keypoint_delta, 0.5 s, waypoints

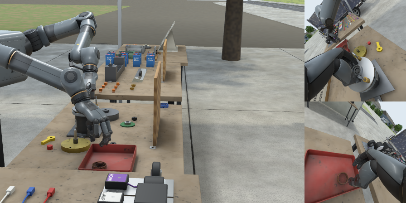R -175 479 1237, 1 100 -1, 77 -1 -64, 39, tips 17 19 123, 26 75 125, 6 75 124, -13 41 67. L -280 464 1617, 0 100 -1, -4 1 100, 33, tips 16 -23 123, 26 -73 125, 6 -72 124, -13 -41 58. Base. Camera 591, 0 27 96, 100 -1 0

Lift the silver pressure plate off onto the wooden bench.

R500500500496500503503499497t500500500i500500500m500500500r500500500 L507430499501500485500500514t503475493i499512497m500510497r500499499 B500500500
